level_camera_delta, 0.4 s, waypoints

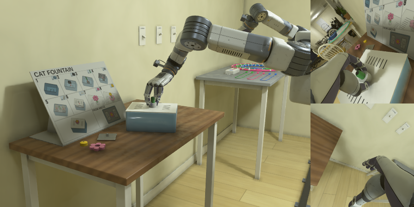R 417 135 1654, 0 100 0, -68 0 73, 96, tips 15 -12 123, 21 106 124, 4 106 125, -13 107 122, -28 104 102. L -9 325 1324, -12 99 -12, 67 17 72, 26, tips 15 -26 124, 24 -66 125, 7 -68 125, -10 -43 56, -22 -42 51. Base. Camera 434, 0 24 97, 100 0 0

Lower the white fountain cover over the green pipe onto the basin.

R500500500t500500500 L500480500500500500517t500511500i500486500m500488500r500501502l500501501 B500500500
